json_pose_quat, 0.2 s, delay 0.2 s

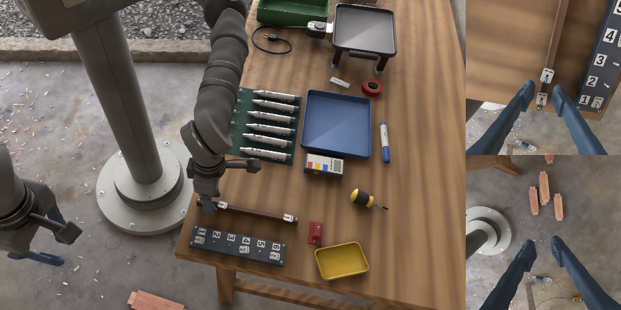R 560 -390 182, 0 0 -100, 58 -81 0, 23. L 611 -82 38, 0 0 -100, 62 -79 0, 27. Camera 925 -314 803, -41 39 -83, 67 74 1
{"right": {"position": [0.560, -0.390, 0.182], "rotation": [0.001, 0.952, 0.306, -0.002], "gripper": 0.023}, "left": {"position": [0.611, -0.082, 0.038], "rotation": [0.001, 0.945, 0.326, -0.001], "gripper": 0.027}}

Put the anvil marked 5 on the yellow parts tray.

{"left": {"position": [0.611, -0.082, 0.034], "rotation": [0.001, 0.945, 0.326, 0.002]}}
